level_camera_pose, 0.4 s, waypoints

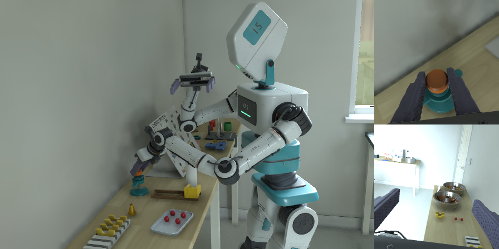R 0 264 1484, -19 13 -97, -98 5 20, 128. L -244 635 1609, -51 72 47, 68 1 74, 37. Base. Camera 739, -1 26 97, 100 4 0
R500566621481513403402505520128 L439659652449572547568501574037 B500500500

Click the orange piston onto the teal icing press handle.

L439659652450574545568500574053
